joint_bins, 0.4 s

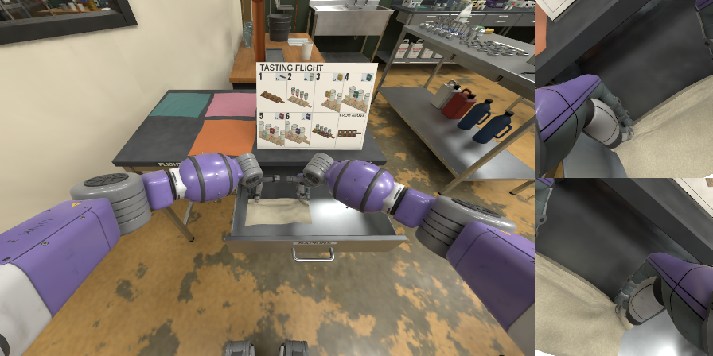R joints 74 30 -74 77 41 -63 51, 546 -130 749, -26 0 -97, 97 1 -26, 0, tips 15 40 123, 22 50 125, 3 46 125, -13 47 122. L joints 84 19 -90 72 45 -62 65, 545 39 749, -27 -1 -96, -96 -1 27, 0, tips 15 -37 123, 21 -50 125, 4 -46 125, -12 -47 122. Torso joints 449. Base. Head 0 50. Camera 156 0 1329, 64 0 -77, 0 -100 0

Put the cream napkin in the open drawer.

128 126 128 123 129 130 126 0 128 128 128 128 128 128 128 128 128 128 128 128 128 126 129 124 129 129 125 0 128 128 128 128 128 128 128 128 128 128 128 128 128 128 128 128 128 128
